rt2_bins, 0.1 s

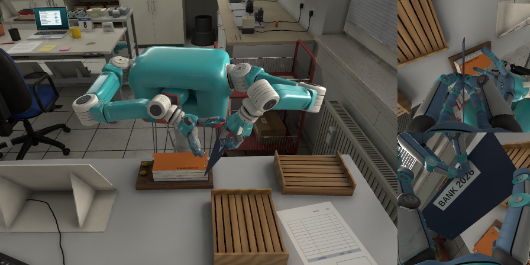R 412 197 971, 8 86 -51, -4 -51 -86, 126, tips 0 -95 108, 95 0 108, 0 95 109, -95 0 109. L 465 249 1002, -5 -48 -87, 67 -66 33, 1, tips 0 7 123, 8 0 122, 0 -8 122, -7 0 122. Base. Camera 1230 325 1583, -80 -17 -57, -19 98 -2

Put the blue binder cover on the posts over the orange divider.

0 128 129 128 128 128 128 0 128 128 128 128 128 128 128 128 128 128 128 128 128 128 128 128 128 128 255 128 128 128 128 128 128 128 128 128 128 128 128 128 128 128
